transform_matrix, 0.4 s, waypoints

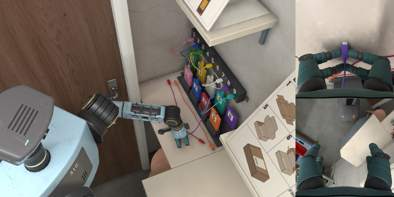R 331 -81 565, 0 0 -100, 0 100 0, 112, tips 19 -66 131, 19 66 131, -19 66 131, -19 -66 131. L 250 514 1, 20 15 -97, -56 83 1, 7, tips 18 12 108, 19 -12 108, -19 -5 107, -19 5 107. Base. Camera 502 -124 1240, -34 50 -80, 87 49 -6
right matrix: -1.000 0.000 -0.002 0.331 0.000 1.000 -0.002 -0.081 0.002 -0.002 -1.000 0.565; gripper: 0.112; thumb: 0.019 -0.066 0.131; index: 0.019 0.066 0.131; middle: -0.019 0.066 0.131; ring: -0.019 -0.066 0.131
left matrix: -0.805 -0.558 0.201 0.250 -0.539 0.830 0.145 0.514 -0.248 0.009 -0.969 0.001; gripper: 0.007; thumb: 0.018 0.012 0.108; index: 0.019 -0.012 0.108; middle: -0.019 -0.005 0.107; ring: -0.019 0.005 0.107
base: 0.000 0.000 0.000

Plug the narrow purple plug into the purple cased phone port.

left matrix: -0.805 -0.558 0.201 0.250 -0.539 0.830 0.145 0.514 -0.248 0.008 -0.969 0.004; gripper: 0.000; thumb: 0.018 0.000 0.098; index: 0.019 0.006 0.092; middle: -0.019 0.009 0.093; ring: -0.019 -0.009 0.093
